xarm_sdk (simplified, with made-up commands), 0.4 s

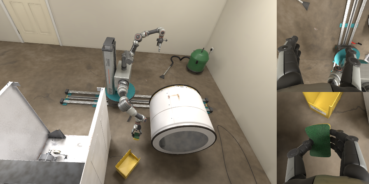R 285 -653 189, -4 -54 -84, -100 3 3, 40, tips 0 -33 146, 23 25 147, 0 25 147, -23 25 147. L 490 458 731, 0 0 -100, 0 -100 0, 126, tips 0 76 145, 23 -74 147, 0 -74 147, -23 -74 147. Base. Camera 245 -1444 1725, 1 70 -72, 99 7 8
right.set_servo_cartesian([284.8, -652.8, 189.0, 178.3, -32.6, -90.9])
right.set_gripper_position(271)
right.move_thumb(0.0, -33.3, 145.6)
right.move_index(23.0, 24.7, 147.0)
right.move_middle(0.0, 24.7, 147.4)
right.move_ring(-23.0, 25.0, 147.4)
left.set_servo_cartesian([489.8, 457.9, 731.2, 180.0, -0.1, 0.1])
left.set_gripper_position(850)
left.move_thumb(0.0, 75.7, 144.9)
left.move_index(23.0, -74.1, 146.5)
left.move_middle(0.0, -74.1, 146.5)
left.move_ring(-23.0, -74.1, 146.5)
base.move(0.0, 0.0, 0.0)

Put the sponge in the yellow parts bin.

right.set_servo_cartesian([279.4, -764.1, 207.7, 177.3, -29.7, -102.7])
right.set_gripper_position(169)
right.move_thumb(0.0, -25.5, 144.4)
right.move_index(23.0, 20.0, 146.0)
right.move_middle(0.0, 21.7, 146.9)
right.move_ring(-23.0, 20.1, 145.9)
left.set_servo_cartesian([489.9, 457.7, 731.3, 180.0, 0.0, 0.1])
base.move(-0.1, 0.0, 0.0)
